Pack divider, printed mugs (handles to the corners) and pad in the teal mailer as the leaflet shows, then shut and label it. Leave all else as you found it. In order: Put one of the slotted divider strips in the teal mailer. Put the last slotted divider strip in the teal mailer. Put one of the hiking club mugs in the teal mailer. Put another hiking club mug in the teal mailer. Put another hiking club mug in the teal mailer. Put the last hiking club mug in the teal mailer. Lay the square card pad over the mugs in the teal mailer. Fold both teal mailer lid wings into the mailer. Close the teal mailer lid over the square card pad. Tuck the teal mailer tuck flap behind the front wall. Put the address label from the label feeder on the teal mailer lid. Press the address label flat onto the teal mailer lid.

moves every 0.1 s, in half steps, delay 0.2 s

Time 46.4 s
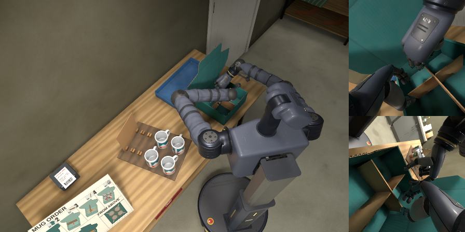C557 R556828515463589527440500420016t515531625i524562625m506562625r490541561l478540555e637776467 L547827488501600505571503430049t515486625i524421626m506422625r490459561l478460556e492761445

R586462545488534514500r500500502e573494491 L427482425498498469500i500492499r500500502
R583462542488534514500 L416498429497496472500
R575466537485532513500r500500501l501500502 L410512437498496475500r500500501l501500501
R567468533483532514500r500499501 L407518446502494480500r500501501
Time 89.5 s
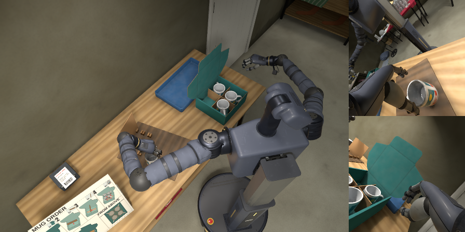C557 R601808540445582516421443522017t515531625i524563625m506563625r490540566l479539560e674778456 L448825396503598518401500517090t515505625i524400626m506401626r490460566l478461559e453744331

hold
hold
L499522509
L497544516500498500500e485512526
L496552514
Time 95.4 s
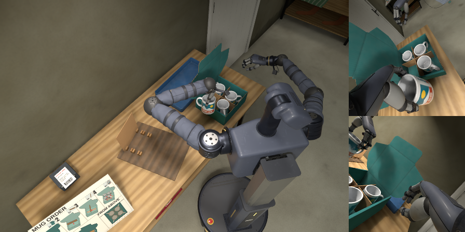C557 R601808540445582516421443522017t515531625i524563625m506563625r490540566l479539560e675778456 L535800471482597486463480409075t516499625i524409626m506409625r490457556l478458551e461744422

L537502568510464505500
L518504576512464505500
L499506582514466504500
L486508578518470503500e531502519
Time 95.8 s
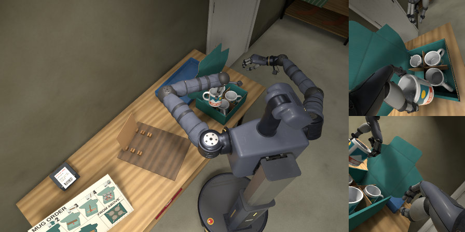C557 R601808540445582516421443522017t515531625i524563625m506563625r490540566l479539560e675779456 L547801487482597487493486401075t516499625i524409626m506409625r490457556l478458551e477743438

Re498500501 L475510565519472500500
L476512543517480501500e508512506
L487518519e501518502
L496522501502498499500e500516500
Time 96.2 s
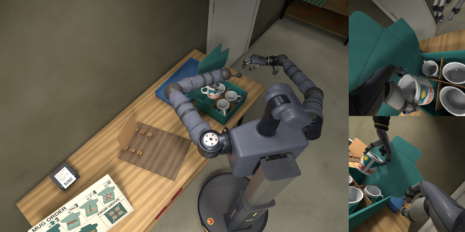C557 R601808540445582516421443522017t515531625i524563625m506563625r490540566l479539560e675779456 L544803503482598495515498401075t516499625i524409626m506409625r490457556l478458551e485744443

hold
L499500498
hold
hold
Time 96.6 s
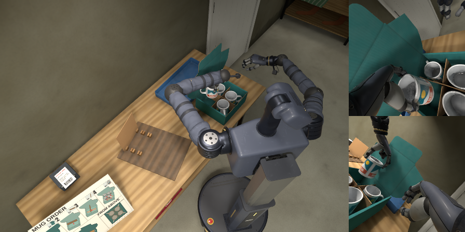C557 R601808540445582516421443522017t515531625i524563625m506563625r490540566l479539560e674778456 L543807505483598497518500402075t516499625i524409626m506409625r490457556l478458551e485747443

hold
Lt499478500
hold
L499496498
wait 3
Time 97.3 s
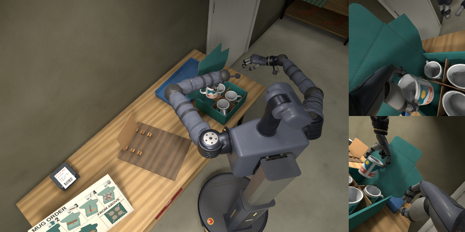C557 R601808540445582516421443522017t515531625i524563625m506563625r490540566l479539560e674778456 L543807504483598497518500402075t516499625i524409626m506409625r490457556l478458551e485747443

L500508500501500502500
L500522500501500504500
L500536500
L501546502501502504500
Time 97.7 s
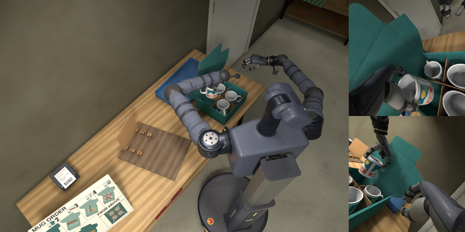C557 R601808540445582516421443522017t515531625i524563625m506563625r490540566l479539560e674778456 L543807504483598497518500402075t516499625i524409626m506409625r490457556l478458551e485747443

L500554500
L500558500
L499562498e509530501
L501562497e509526501
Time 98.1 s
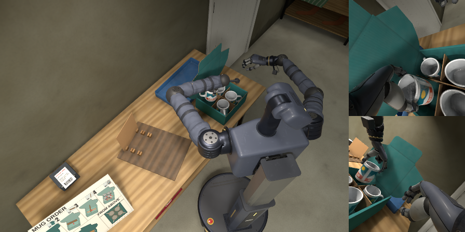C557 R601808540445582516421443522017t515531625i524563625m506563625r490540566l479539560e674778456 L543817505480598497517501401075t516499625i524409626m506409625r490457556l478458551e487752443

L500560500
L502558499
L500542500
L499526498
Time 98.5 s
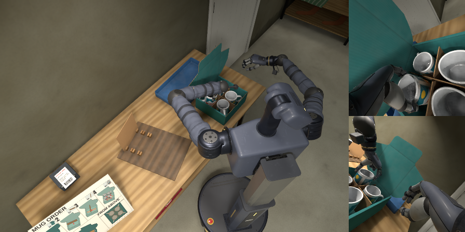C557 R601808540445582516421443522017t515531625i524563625m506563625r490540566l479539560e674779456 L543829505480598497517501401075t516499625i524409626m506409625r490457556l478458551e489759443

L499512498
L501508497
L500502500
hold
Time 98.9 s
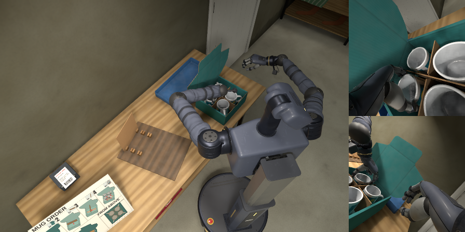C557 R601808540445582516421443522017t515531625i524563625m506563625r490540566l479539560e674779456 L543838505480598497517501401075t516499625i524409626m506409625r490457556l478458551e490764443

hold
Lt500489500i499505500m500506499
L500494500t500499500i500500501m500501500
L500476500t500501500i500498500m500498500
L500454500t500502500i500497500m500497500e492470502
L499444498t500503501i500496500m500496500
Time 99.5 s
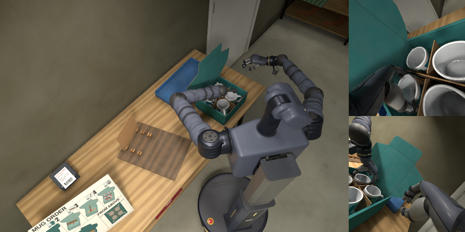C557 R601808540445582516421443522017t515531625i524563625m506563625r490540566l479539560e674779456 L543839505480598497517501401076t515500625i524409626m506409625r490457556l478458551e490764443

L501450497i500496500m500496500
L501472497t500502500i500496500m500494500r500501502l500501501
L500490500r500502506l501502505
Lt500501499i500498499r500502504l500502504
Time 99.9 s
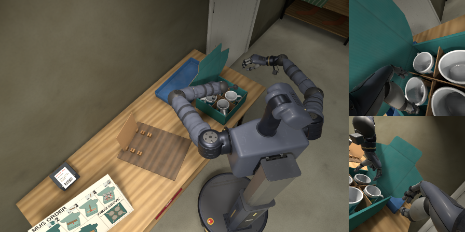C557 R601808540445582516421443522017t515531625i524563625m506563625r490540566l479539560e674779456 L543828504480598498517501401085t515504625i524404626m507405625r490457556l478458551e488758443

L500500500r500502506l501502506
Rt500496499i500504500m500504500 L499498496t500499500i500502500m500504500r500501506l501501505
Rt500487499i500512500m500513500 L493492477499498498500t499490500i500511500m500512500
Rt500480500i500520500m500520500 L483486453497496499500t499488500i500513500m500512500l500500502
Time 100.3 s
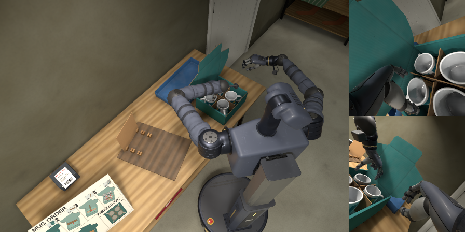C557 R601808540445582516421443522017t515531625i524563625m506563625r490540566l479539560e674779456 L543827505480598498517501401089t516504625i524402625m507400625r490459561l478460555e488757443

Rt500475500i500525500m500525500 L470478428496492499500i500511500m500512500e454484475
Rt500473500i500526500m500526500 L461474412495490497500t500491500i500512500m500512500e445478467
Rt500476499i500522499m500524500 L451476407495488497500t500490500i500512500m500512500
Rt500484498i500514499 L443478409494488500500t500490500i500512500m500512500
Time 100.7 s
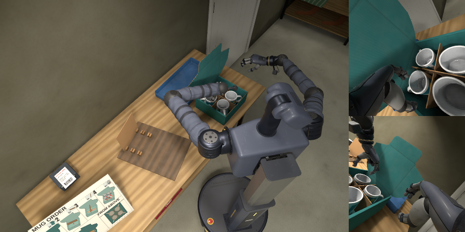C557 R601808540445582516421443522055t515512625i524582625m506582625r490540566l479539560e674779456 L539824495481598496520500402065t515493625i524414625m507413625r490460566l479461560e482756440

Ri500507499 L434482414492486501500t500491500i500512500m500512500
L426486421490484501500t500490500i500505500m500505500
L416490430490484503500t500494500m500502500e441484435
L409492439491484505500t501494499i499504499m500504499r500500499l500500499e441478429
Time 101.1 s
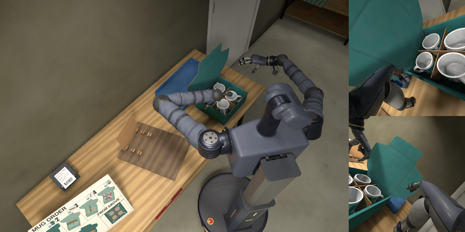C557 R601808540445582516421443522096t515489623i524606624m506606625r490540566l479539560e674779456 L528820476482598491528496404039t515483625i524429626m507428626r490460566l478461560e468753430

L404496449491484505500t500497500i500502500m500503500r500501500l501500500
L400500459491484505500t501494499i500503500m500503499r500500499
L396500471494484506500t501486497i499506499m499505498r500500498l500499498
L393500480494484506500t500499500i500499500m500499500r500500501l500500501
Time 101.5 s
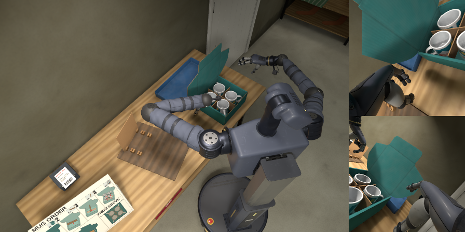C557 R601808540445582516421443522096t515488623i524605624m506606625r490540566l479539560e674779456 L508818463482597483540491409027t515475624i523433625m507433625r490460565l479461559e455750414

L392500491494484508500i500498500m500498501r500500501l500500501e471488431
L392498497495486510500e479486442
L392496504497486509500
L392494510497486509500
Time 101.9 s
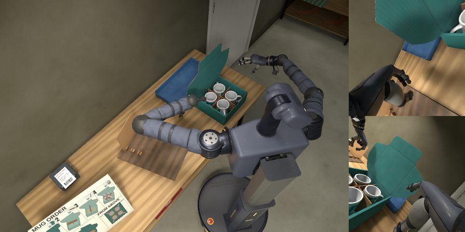C557 R601808540445582516421443522096t515488623i524605624m506606625r490540566l479539560e674779456 L486818458480595476551489414021t515470624i523434625m506434625r490460566l479461560e447748398

L392490516497486509500t500501500
L394486522495486512500
L397480525495484512500
L400474528494482513500e501490515
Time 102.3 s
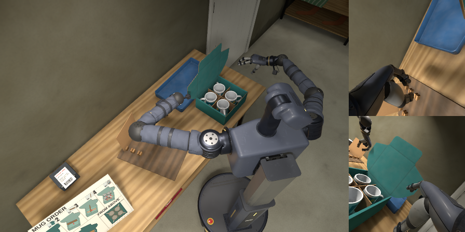C557 R601808540445582516421443522096t515488623i524605624m506606625r490540566l479539560e674779456 L465817459477593472559490420025t515473624i524433625m506433625r490460566l479461560e445747389

L402468530492480515500e509484529
L405462531491478518500
L414460528487474517500
L430462523482472516500
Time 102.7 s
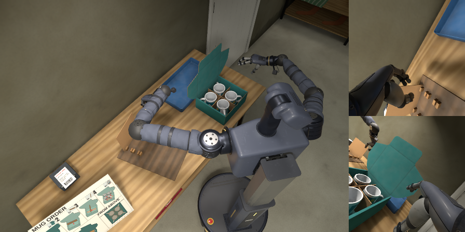C557 R601808540445582516421443522096t515488623i524605624m506606625r490540566l479539560e674778456 L440811465473589463571492430025t515473624i524433625m506433625r490460566l479461560e445745391

L447472513482472516500
L461484502482474516500
L473502488480474515500
L480516477481476513500
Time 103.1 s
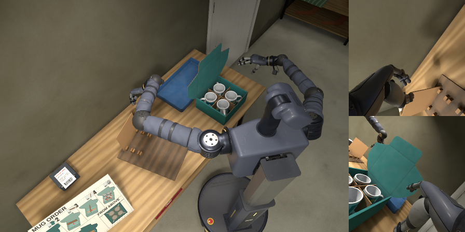C557 R601808540445582516421443522096t515488623i524605624m506606625r490540566l479539560e674779456 L424803469472580447584494446025t515473624i524433625m506433625r490460566l479461560e449744403

L486522475488486508500
L489520480
L496512487
hold
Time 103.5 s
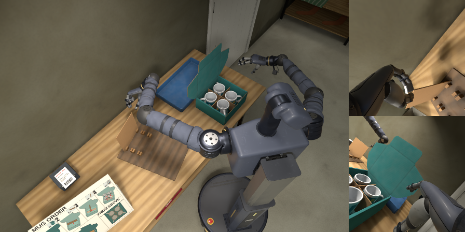C557 R601808540445582516421443522096t515488623i524605624m506606625r490540566l479539560e674779456 L419805465475571434592495461025t515473624i524433625m506433625r490460566l479461560e453746410

hold
hold
hold
hold
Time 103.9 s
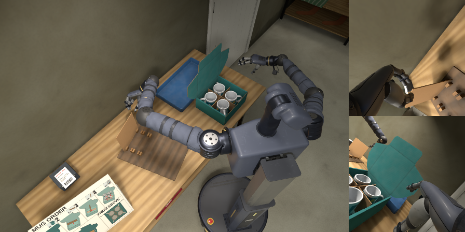C557 R601808540445582516421443522096t515488623i524605624m506606625r490540566l479539560e674779456 L419807464475571434592496461025t515473624i524433625m506433625r490460566l479461560e452747409

L500500500
hold
hold
hold
hold
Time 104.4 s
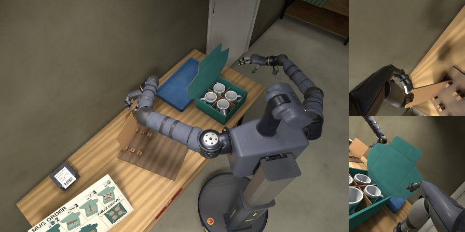C557 R601808540445582516421443522096t515488623i524605624m506606625r490540566l479539560e674779456 L419807464475571434592496461025t515473624i524433625m506433625r490460566l479461560e452747409

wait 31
L494512489
L489526478
L489530474
L492526475
L492524475
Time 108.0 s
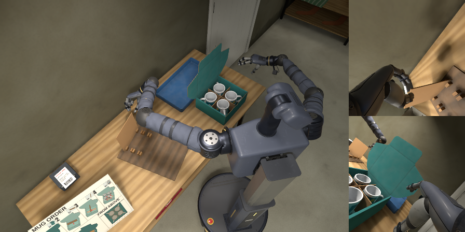C557 R601808540445582516421443522096t515488623i524605624m506606625r490540566l479539560e674779456 L418809462475570434592496461025t515473624i524433625m506433625r490460566l479461560e451748407

L493522477e493502485
L496514487e497498497
L499504496
hold
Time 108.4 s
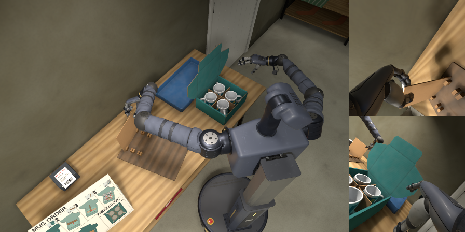C557 R601808540445582516421443522096t515488623i524605624m506606625r490540566l479539560e674779456 L416815456475570434592496461025t515473624i524433625m506433625r490460566l479461560e450749404

hold
hold
hold
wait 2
L500500500
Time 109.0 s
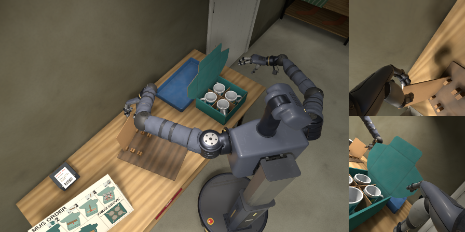C557 R601808540445582516421443522096t515488623i524605624m506606625r490540566l479539560e675779456 L416816456475571434592496461025t515473624i524433625m506433625r490460566l479461560e450749403

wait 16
Lt500499500m500501500
Lt500495500i500504500m500505500
hold
Lt500495500i500504500m500505500
Lt500496500i500504500m500505500
Lt500496500i500504500m500505500
Lt500496500i500505500m500505500
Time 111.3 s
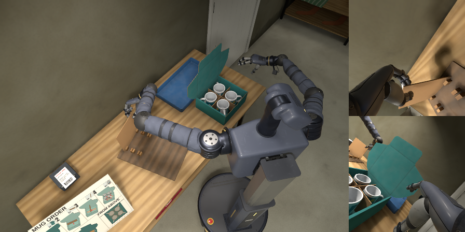C557 R601808540445582516421443522096t515488623i524605624m506606625r490540566l479539560e675779456 L416816456475571434592496461016t515468624i524437625m506438625r490460566l479461560e450749404

Lt500496500i500505500m500505500
Lt500496500i500505500m500505500
Lt500496500i500505500m500505500
Lt500496500i500505500m500504500
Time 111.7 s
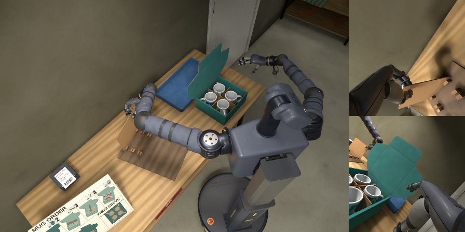C557 R601808540445582516421443522096t515488623i524605624m506606625r490540566l479539560e675779456 L416816456475571434592496461006t515464624i524442625m506444626r490460566l479461560e450749404

L500490500t500499499i500501500m500502499
L500476500t501492497i499502498m500504497r500500499l500500499
L498458501499500498500t501485494i498505497m499507496r500500497l500500497
L498446501497502497500t502482493i498506497m499508495l501500497
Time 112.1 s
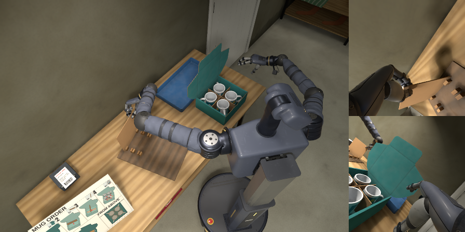C557 R601808540445582516421443522096t515488623i524605624m506606625r490540566l479539560e675779456 L416815456475571434592496461001t515462625i524447626m506447626r490460566l479461560e450748403

L500454500490510495500m499508496r500500497
L501470502482520489500t502485494r500500497l501499497
L503484503479526486500i499507497
L505488503479526486500r500500497
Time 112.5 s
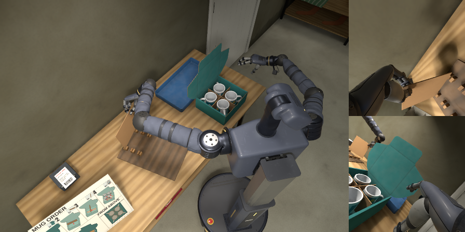C557 R601808540445582516421443522096t515488623i524605624m506606625r490540566l479539560e675779456 L415805456475569432591492458000t515460624i523446625m506447625r490460563l479461557e449745401

L507490502479528486500r500500497l500500498
L509488501479528486500
L513490500479528488500t501485495i499507498r500499497l500500498
L514492498481530487500e496488489
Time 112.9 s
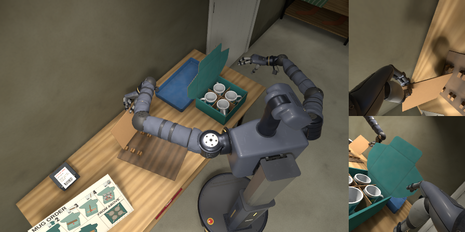C557 R601808540445582516421443522096t515488623i524605624m506606625r490540566l479539560e675779456 L416802457467561427579476444000t515460624i523446625m506447625r490460560l479460554e448744400

L514492498481530487500
L516490499481530487500t501485494r499499499l500499499
L518490498481530487500
L520490498483530487500
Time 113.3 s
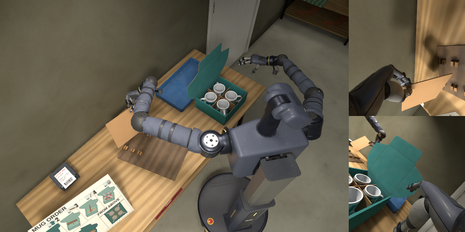C557 R601808540445582516421443522096t515488623i524605624m506606625r490540566l479539560e675779456 L418800457457553427562460433000t515460624i524446625m506447625r490459557l479460552e448742398

L522490495483532487500m499509495r500498499l500499499
L523488493483532487500
L525488492483532487500
L525488494483532487500
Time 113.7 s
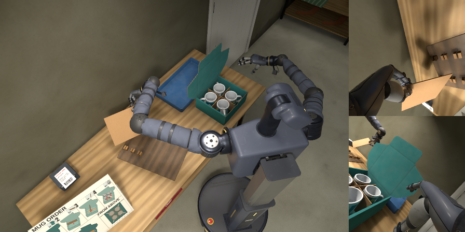C557 R601808540445582516421443522096t515488623i524605624m506606625r490540566l479539560e674779456 L422798456445548432541445427000t515460624i524446625m506447625r490458556l478459551e447741395

L527486493486532488500
L531486492486530488500
L532484489486532488500
L534484489485532486500e496492480
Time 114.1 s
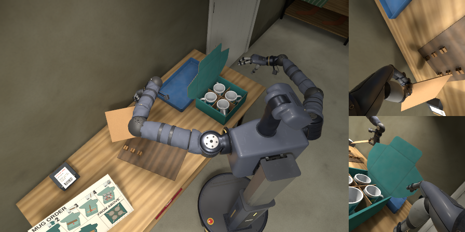C557 R601808540445582516421443522096t515488623i524605624m506606625r490540566l479539560e674779456 L427795455434547441518434427000t515460624i524447625m506447625r490457556l478458551e446740391

L536482486487532485500e496488476
L538482488487532485500
L539480485487532487500
L542478486487532487500
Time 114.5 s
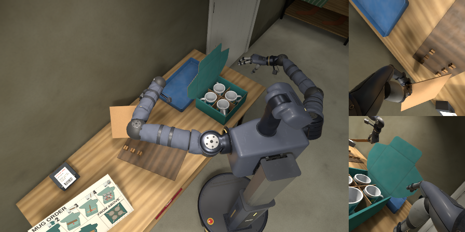C557 R601808540445582516421443522096t515488623i524605624m506606625r490540566l479539560e674778456 L434791453425548454493426433000t515460624i524447625m506447625r490457556l478458551e445739386

L543478484487532485500
L545476483489534485500
L549474484489534487500
L551472483489532487500
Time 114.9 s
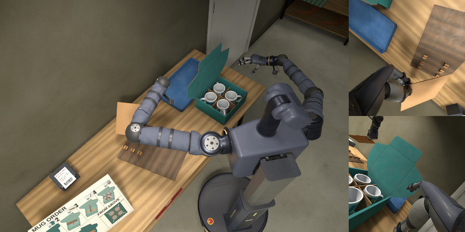C557 R601808540445582516421443522096t515488623i524605624m506606625r490540566l479539560e675779456 L443787451421552468471422445000t515460624i524447625m506447625r490457556l478458551e444738382

L555472482489532485500
L557472481489532485500
L559468481489534487500
L561468480491534486500
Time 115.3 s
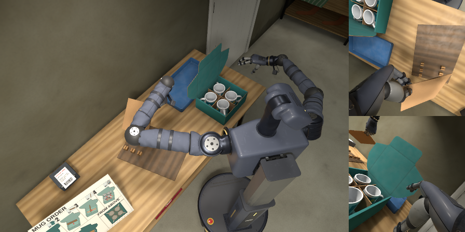C557 R601808540445582516421443522096t515488623i524605624m506606625r490540566l479539560e675779456 L454782448420558485450422461000t515460624i524447625m506447625r490457556l478458551e444738379

L566466483491532486500
L570466482491532486500
L575466484491534486500e506474517
L579464485491534486500
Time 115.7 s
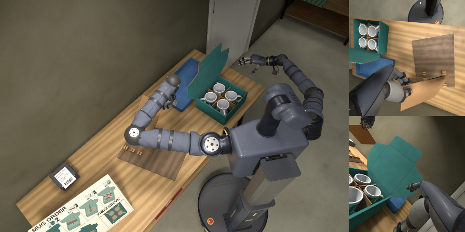C557 R601808540445582516421443522096t515488623i524605624m506606625r490540566l479539560e675779456 L467775444425566500435426481000t515460624i524447625m506447625r490457556l478458551e444736379

L584464485491534486500
L586464487491534486500
L592466491492534488500
L596468496494534487500
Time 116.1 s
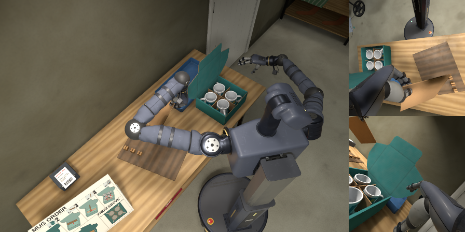C557 R601808540445582516421443522096t515488623i524605624m506606625r490540566l479539560e674779456 L485768441434573515426432504000t515460624i524447625m506447625r490457556l478458551e445731384

L601472501494536489500e530452560
L605476506497536490500
L606482514499536492500
L606492522500538494500
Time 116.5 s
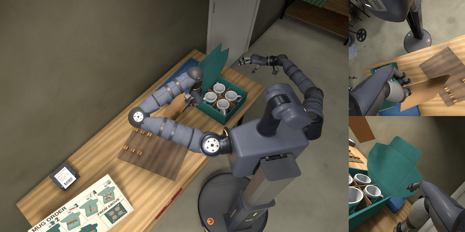C557 R601808540445582516421443522096t515488623i524605624m506606625r490540566l479539560e674779456 L505761440446579527425439527000t515460624i524447625m506447625r490457556l478458551e450722395

L605502531501538496500e561468583
L601514539504536499500e566474581
L593526547509536501500e568486579
L584536552511536503500e568498574
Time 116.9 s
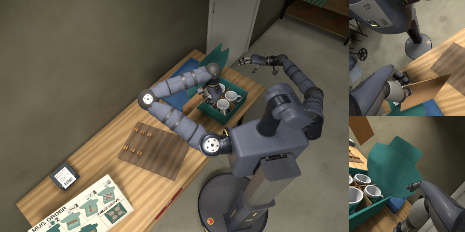C557 R601808540445582516421443522096t515488623i524605624m506606625r490540566l479539560e674779456 L528759444458581541433442547000t515460624i524447625m506447625r490457556l478458551e462714412

L574546558515536506500e564506567
L564556561517534507500e562514560
L555564560518534509500e553522552
L546570559518532511500e546526546
